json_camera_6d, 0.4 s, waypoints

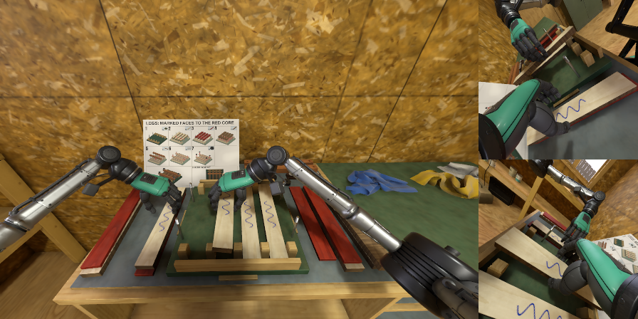R -40 145 486, -21 84 50, -98 -17 -13, 41, tips 15 19 124, 21 75 125, 4 75 126, -12 76 122, -28 71 110. L -248 165 525, 5 85 52, -100 5 2, 56, tips 15 -12 124, 21 -82 126, 4 -83 126, -13 -83 121, -28 -85 109. Base. Head 0 26. Camera 871, 0 -85 -52
{"right": {"position": [-0.040, 0.145, 0.486], "rotation": [0.024, 0.514, -0.857, -0.977, -0.171, -0.130], "gripper": 0.041, "thumb": [0.015, 0.019, 0.124], "index": [0.021, 0.075, 0.125], "middle": [0.004, 0.075, 0.126], "ring": [-0.012, 0.076, 0.122], "little": [-0.028, 0.071, 0.110]}, "left": {"position": [-0.248, 0.165, 0.525], "rotation": [0.012, 0.517, -0.856, -0.999, 0.048, 0.015], "gripper": 0.056, "thumb": [0.015, -0.012, 0.124], "index": [0.021, -0.082, 0.126], "middle": [0.004, -0.083, 0.126], "ring": [-0.013, -0.083, 0.121], "little": [-0.028, -0.085, 0.109]}, "base": [0.000, 0.000, 0.000], "head": [0.000, 0.452]}

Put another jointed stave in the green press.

{"right": {"position": [-0.041, 0.153, 0.493], "rotation": [0.041, 0.535, -0.844, -0.976, -0.159, -0.148], "gripper": 0.027, "thumb": [0.018, 0.062, 0.107], "index": [0.020, 0.050, 0.119], "middle": [0.005, 0.061, 0.121], "ring": [-0.012, 0.069, 0.120], "little": [-0.027, 0.071, 0.110]}, "left": {"position": [-0.249, 0.190, 0.541], "rotation": [0.008, 0.516, -0.857, -0.999, 0.042, 0.016], "gripper": 0.056, "thumb": [0.015, -0.012, 0.124], "index": [0.021, -0.082, 0.126], "middle": [0.004, -0.083, 0.126], "ring": [-0.013, -0.083, 0.121], "little": [-0.028, -0.085, 0.109]}, "base": [0.000, 0.000, 0.000], "head": [0.000, 0.452]}
